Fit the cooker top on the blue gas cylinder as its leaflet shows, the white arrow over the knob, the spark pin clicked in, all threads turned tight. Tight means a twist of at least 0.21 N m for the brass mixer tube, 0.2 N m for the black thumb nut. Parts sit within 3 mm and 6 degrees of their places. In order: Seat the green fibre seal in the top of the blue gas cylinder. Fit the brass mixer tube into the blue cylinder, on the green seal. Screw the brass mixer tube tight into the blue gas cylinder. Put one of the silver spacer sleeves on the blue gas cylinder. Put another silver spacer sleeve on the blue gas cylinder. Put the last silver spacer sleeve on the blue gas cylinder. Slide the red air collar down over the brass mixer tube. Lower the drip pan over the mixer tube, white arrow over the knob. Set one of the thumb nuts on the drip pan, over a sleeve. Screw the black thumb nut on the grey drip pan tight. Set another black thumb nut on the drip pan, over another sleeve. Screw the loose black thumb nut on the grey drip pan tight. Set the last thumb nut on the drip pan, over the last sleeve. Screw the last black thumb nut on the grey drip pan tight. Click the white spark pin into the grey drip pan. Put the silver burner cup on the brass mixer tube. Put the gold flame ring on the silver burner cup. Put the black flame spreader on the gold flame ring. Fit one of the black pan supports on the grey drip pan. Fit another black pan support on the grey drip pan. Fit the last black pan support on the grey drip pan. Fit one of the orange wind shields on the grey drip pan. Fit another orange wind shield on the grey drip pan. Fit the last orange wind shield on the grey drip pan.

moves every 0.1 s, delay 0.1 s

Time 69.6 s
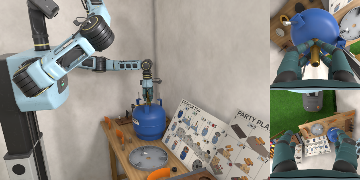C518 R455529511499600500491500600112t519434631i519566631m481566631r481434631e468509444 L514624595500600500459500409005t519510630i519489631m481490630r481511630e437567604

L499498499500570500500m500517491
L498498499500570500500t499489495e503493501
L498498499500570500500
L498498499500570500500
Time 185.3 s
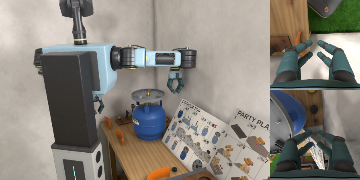C518 R557614595499600494598502519011t519486631i519514631m481514631r481486631e559549522 L425651615500600499406500465012t518514631i519486631m481486631r481514631e353571605

L518496496503507497500e509512497
L533492494505513494500e514524493
L545487492507516492500e519537486
L552482493509517490500e523546478
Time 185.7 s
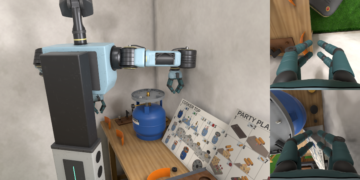C518 R557614595499600494598502519011t519486631i519514631m481514631r481486631e559549522 L432649614503600502404504474012t518514631i519486631m481486631r481514631e357577604

L551477496509515489500e525553468
L542476502509510490500e526557458
L525479510507503493500e525557448
L502488515505495497500e523554439
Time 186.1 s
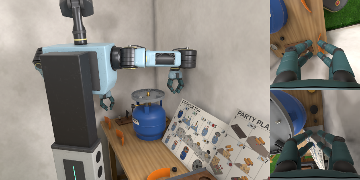C518 R558614595499600494598502519011t519486631i519514631m481514631r481486631e559549522 L448642614515598510402516491012t518514631i519486631m481486631r481514631e366594592

L477501516500489502500e520547434
L456515511496485507500e517539432
L443525502492484510500e514530436
L440529494490485512500e511521444
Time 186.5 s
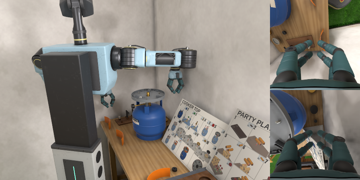C518 R557614595499600494598502519011t519486631i519514631m481514631r481486631e559549522 L442642619512599511403514480012t518514631i519486631m481486631r481514631e372608571

L447527489490488511500e509514456
L462519489492491509500e507507471
L478511492e504503485
Le503501494
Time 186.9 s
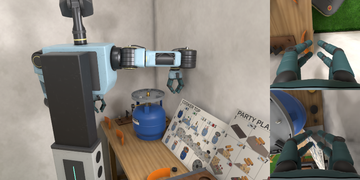C518 R557614595499600494598502519011t519486631i519514631m481514631r481486631e559549522 L426651615501600500406501466012t518514631i519486631m481486631r481514631e375611559

hold
hold
hold
hold
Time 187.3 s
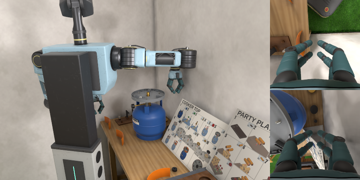C518 R557614595499600494598502519011t519486631i519514631m481514631r481486631e559549522 L424651615500600499406499465012t518514631i519486631m481486631r481514631e375612558

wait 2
R498506499499500500500t500489500i500510500m500511500r500489500
R498514499498500500500
R498525499i500509500m500509500r500491500
R499533499499500499500t500497500
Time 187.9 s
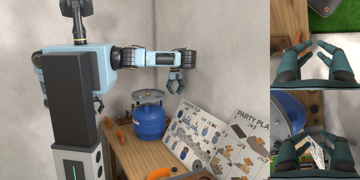C518 R557618594499600493598502518030t519476631i519522631m481523631r481477631e559550523 L424651615500600499406499465012t518514631i519486631m481486631r481514631e375612559

R499540500
R499545499
R499548499e497512511
R498548499e497511513
